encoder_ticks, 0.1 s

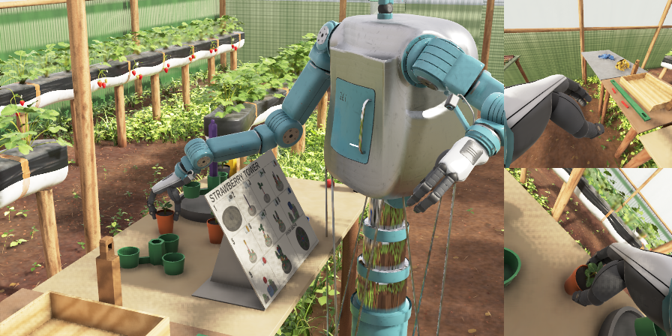R joints 25 16 -15 69 -9 -62 54, 543 -341 794, 1 1 -100, 79 -62 0, 48, tips 15 14 124, 21 78 125, 4 76 125. L joints -49 35 74 130 75 -61 48, 280 522 1111, 49 -41 -76, -65 -76 0, 53, tips 15 -13 124, 21 -81 125, 4 -81 125. Torso joints 395. Base. Camera 967 1467 1520, -34 -89 -30, -93 36 0
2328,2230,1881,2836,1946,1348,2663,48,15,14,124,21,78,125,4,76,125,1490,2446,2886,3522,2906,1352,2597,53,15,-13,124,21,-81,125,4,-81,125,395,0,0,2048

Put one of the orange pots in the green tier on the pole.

2324,2237,1886,2881,1956,1310,2650,32,15,24,124,21,70,124,4,72,124,1489,2446,2886,3522,2906,1352,2596,53,15,-13,124,21,-81,125,4,-81,125,395,0,0,2048
